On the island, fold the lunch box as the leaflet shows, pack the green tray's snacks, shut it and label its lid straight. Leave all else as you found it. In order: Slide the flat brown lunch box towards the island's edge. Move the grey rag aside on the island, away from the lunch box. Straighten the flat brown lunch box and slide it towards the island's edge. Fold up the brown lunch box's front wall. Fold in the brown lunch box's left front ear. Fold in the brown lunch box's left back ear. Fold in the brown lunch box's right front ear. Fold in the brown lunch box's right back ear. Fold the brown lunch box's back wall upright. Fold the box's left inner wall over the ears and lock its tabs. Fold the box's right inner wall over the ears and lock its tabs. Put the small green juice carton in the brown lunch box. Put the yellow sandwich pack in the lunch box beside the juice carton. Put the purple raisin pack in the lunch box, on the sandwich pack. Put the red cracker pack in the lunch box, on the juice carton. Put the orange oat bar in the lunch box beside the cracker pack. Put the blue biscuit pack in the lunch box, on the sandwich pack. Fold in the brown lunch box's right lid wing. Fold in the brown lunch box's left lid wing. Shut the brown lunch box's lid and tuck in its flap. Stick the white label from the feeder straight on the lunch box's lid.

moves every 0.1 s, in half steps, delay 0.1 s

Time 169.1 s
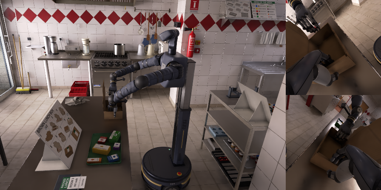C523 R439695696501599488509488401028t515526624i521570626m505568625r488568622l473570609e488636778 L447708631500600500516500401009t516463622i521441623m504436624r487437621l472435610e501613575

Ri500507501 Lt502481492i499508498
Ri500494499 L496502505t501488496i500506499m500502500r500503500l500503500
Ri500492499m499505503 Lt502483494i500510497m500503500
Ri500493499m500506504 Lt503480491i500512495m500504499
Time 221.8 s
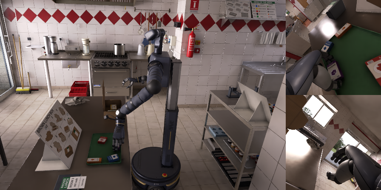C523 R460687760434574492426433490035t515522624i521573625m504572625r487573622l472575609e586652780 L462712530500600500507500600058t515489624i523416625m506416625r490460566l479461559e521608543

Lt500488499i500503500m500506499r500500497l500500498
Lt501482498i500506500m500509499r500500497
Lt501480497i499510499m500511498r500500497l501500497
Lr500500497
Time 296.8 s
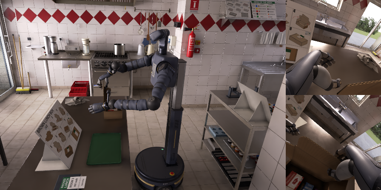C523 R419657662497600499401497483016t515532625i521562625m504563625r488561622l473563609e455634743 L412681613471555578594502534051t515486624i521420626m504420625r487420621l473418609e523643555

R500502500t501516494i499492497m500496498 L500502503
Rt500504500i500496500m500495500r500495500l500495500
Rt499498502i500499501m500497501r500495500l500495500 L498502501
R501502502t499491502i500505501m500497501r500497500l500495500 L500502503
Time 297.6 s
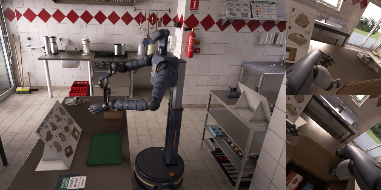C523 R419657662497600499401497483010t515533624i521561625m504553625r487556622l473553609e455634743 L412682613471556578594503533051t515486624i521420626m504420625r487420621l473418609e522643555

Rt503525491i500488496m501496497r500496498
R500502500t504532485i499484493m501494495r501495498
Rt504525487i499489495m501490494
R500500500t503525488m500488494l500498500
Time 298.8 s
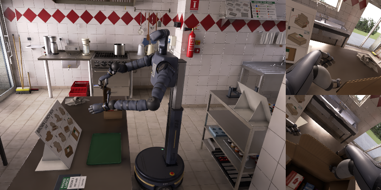C523 R419658662497600499402497483000t515541622i520553623m502553625r487554621l472554609e455635744 L412682614470555578594503533051t515486624i521420626m504420625r487420621l473418609e522643555

L522500504
L532500504
L536500506
L541500513t500501500
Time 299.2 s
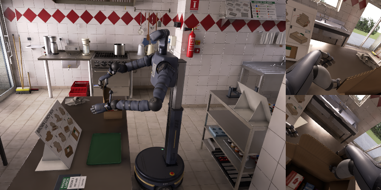C523 R419658662497600499402497483000t515541622i520553623m502553625r487554621l472554609e455635744 L418682615470555578594503534049t515485624i521420626m504420625r487420621l473418609e528644554

L544502518
L541502527500504500500t499503500
R500500503 L532500536500510500500
L523500543500512500500t499504500
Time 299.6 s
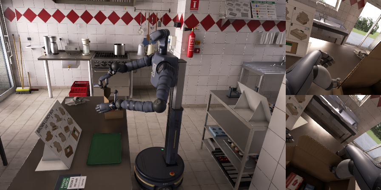C523 R419658662497600499402497483000t514541623i520553623m502553625r487554621l472554609e455635744 L426683620473555579595503531048t515483624i521420626m504420625r487420621l473418609e533646553

L514502548500512500500
L505502553499512498500t501507501
L497500551500512500500
L487500551500512500500t502506501
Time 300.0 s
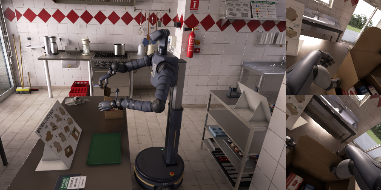C523 R419658662497600499402497483000t514541623i520553623m502553625r487554621l472555609e455635744 L428683630480556581598503522052t513487625i521420626m504420625r487420621l473418609e529647555

L481498545500510500500t502501500i500501500r500501500l500501500
L481498533500506500500t502492500i500503500m500501500
L486500522t502490499i500504499m500502500r500506500l500506500
hold
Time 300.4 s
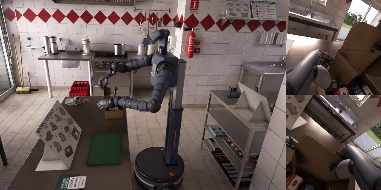C523 R419658662497600499402497483000t514541623i520553623m502553625r487554621l472555609e455635744 L424683637485556582599503517048t513485625i521423625m504421625r487422622l473420609e523649559

L497498502t502500500i500498500r500499500l500499500
L499500498500500500500
L500500500t502501500i500499500r501500500l499500500
Lt502494500i500503500m500501500r500506500l500506500
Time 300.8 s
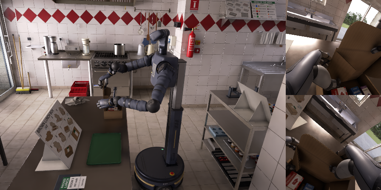C523 R419658662497600499401497483000t514541623i520553623m502553625r487554621l472554609e455635744 L424683637485556582599503517048t514485624i521422625m504422625r488422622l473420609e523649559

L501500502t502491499i500505500m500502500
Ll500503500
Lt501501500i500499500r500497500l500496500
Lr500496500l500496500
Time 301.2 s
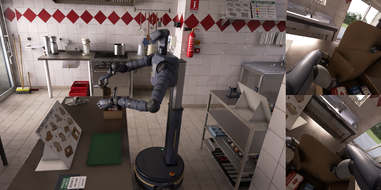C523 R419658662497600499402497483000t514541623i520554623m502553625r487553620l472553609e455635744 L424683638484556582599503517040t514480624i521426625m504424625r487427622l473424609e523649559

Lt501502501i500501500m500503500r500499500l500499500
Rt503524488m503488493r500498499 Lt501495500i500504500m500501500r500505500l500506500
L501500502t501491499i500505500m500501500
Lt501491499m500501500r500504500
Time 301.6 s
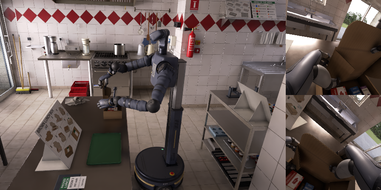C523 R419658662497600499401497483000t515541622i520554623m505553625r487553620l472553609e455635744 L424683638485556582599503517038t514480624i521428625m504425625r487429622l473427609e523649559

Rm500489494 Lt501500500i500498500r500497500l500497500
hold
Lt501501500i500501500m500503500r500499500l499500500
Lt501495500i500503500m500501500r500506500l500505500
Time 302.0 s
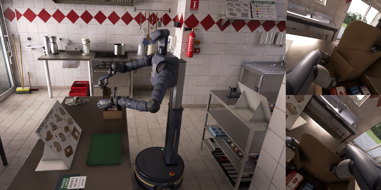C523 R419658662497600499401497483000t515541622i520554623m506553625r487553620l472553609e455635744 L424683638484556582599503517037t514480624i521427625m504427625r487427622l473425609e523649559

L501502502t502491499i500505500m500501500r500506500
Lr500504500l500504500
Lt501492499i500503500m500501500r500502500l500503500
Lt500502500i500498500r500497500l500497500
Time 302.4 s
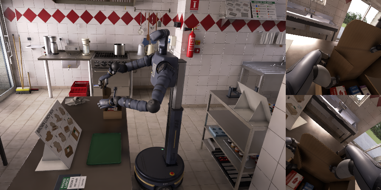C523 R419658662497600499401496483000t515541622i520554623m506553625r487553620l472553609e455635744 L425683638485556582599503517029t515475624i521432625m504428625r487433622l473431609e523650559

Li500499500m500504500r500499500l500499500
Lt501498500i500502500m500501500r500503500l500503500
Lt501491499i500505499
hold
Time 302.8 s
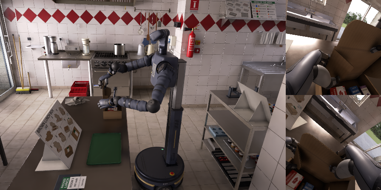C523 R419658662497600499401497483000t515541622i520554623m506553625r487553620l472553609e455635744 L424683638484556582599503517028t515475624i521434625m504430625r487434622l473432609e523650559

Li500503500m500501500r500502500l500502500
Lt501493499i500503500r500502500
Lt501493498i500504499m500502499r500503500l500502500
Lt501491498i500505499m500503499r500502499l500502500
